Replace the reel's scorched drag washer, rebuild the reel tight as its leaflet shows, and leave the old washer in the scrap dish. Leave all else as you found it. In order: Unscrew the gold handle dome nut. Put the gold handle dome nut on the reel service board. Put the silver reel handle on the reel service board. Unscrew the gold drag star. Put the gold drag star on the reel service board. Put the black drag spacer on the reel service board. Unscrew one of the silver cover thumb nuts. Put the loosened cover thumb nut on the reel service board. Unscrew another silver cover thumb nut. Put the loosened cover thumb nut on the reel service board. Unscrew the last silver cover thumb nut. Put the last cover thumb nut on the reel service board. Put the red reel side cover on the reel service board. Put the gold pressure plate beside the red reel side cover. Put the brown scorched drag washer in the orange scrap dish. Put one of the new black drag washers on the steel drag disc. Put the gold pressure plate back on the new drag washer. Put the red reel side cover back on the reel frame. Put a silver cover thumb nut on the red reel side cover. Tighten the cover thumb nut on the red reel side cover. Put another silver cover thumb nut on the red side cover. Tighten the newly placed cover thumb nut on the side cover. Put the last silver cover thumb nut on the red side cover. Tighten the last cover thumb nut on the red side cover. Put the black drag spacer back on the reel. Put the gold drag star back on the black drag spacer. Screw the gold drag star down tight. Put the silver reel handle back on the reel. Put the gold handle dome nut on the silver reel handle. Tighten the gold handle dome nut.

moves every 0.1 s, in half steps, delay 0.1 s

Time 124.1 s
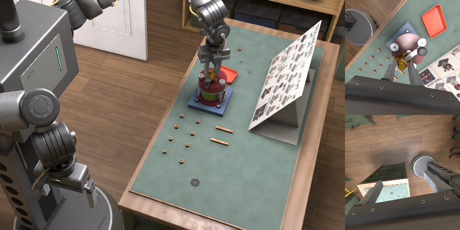C549 R442746389500600500403500526110e379674386 L541810566500600500599500515032e497718604

L500500500500628500500
L500500500500618500481e500502500
L500500500500578500500
L500500500500534500500
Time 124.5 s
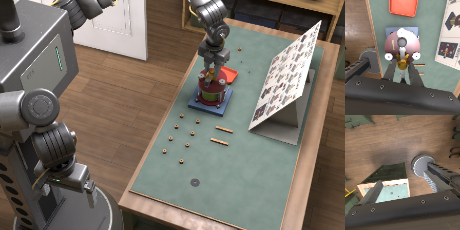C549 R442746389500600500403500526110e379674386 L541810566500600500578500437027e497717604

L499500502
hold
hold
L499500502500452500500
L499500502500402500500
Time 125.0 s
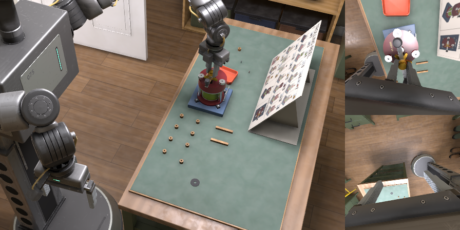C549 R442746389500600500403500526110e379674386 L541810566500600500574500433022e497718604

L499500502499376502500
L499500502499374502500
L499500502500374500500
L500500500500374500500
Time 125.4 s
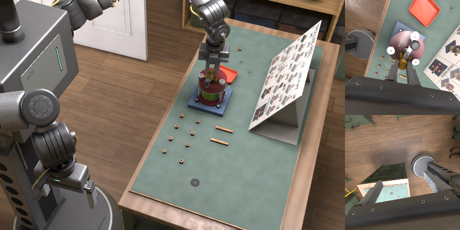C549 R442746389500600500403500526110e379674386 L541810566500600500600500510022e498723606

L500500500500372500500e501500498
L500500500500372500500
L499500502500374500500e498492499
L501500503500374500500
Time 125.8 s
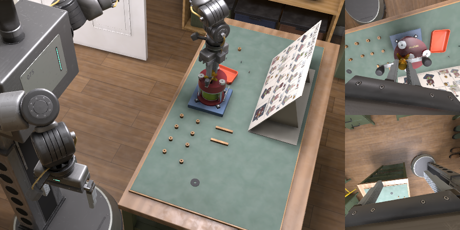C549 R442746389500600500403500526110e379674386 L540810566500600500565500576022e498723606

L501500503502372501500e501500498
L501500503500370500500e502498496
L501500503500372500500
L501500503500372500500e501500498
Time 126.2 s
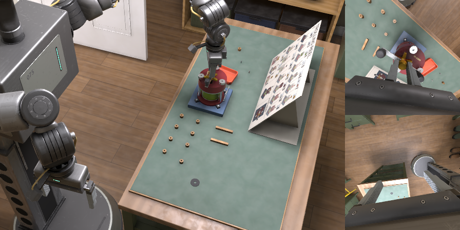C549 R442746389500600500404500526110e379674386 L540810566500600500484500599022e498723606

L501500503500372500500e499494497
L501500503500372500500
L501500503500372500500e501498498
L501500503500374500500e501498498
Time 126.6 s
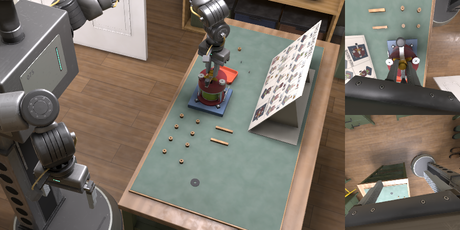C549 R442746389500600500403500526110e379674386 L540809566500600500413500550022e498723606

L501500503500372500500
L501500503500372500500e499494497
L499500502500372500500
L499500502500372500500e499492497
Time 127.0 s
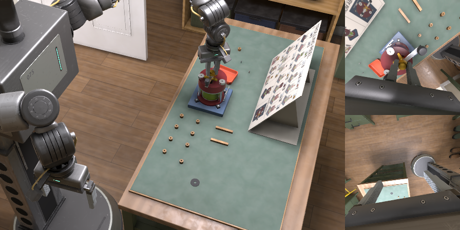C549 R442746389500600500403500526110e379674386 L541809566500600500406500466022e498723606

L499500502500372500500
L499500502500372500500e502506501
L499500502499372502500
L499500502499380502511e500502500
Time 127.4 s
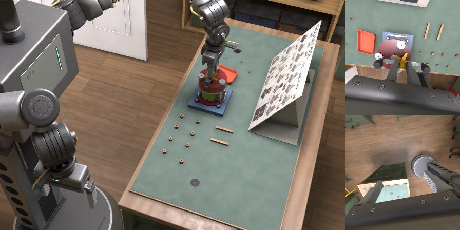C549 R442746389500600500403500526110e379674386 L541809566500600500476500403022e498724606

L499500502500422500500
L499500502500466500500
hold
hold
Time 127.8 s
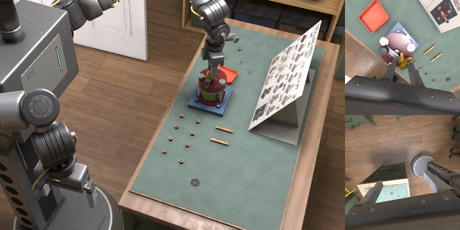C549 R442746389500600500403500526110e379674386 L541809566500600500523500403033e498724606

hold
hold
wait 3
L501500498500544500500
L501500498500588500500
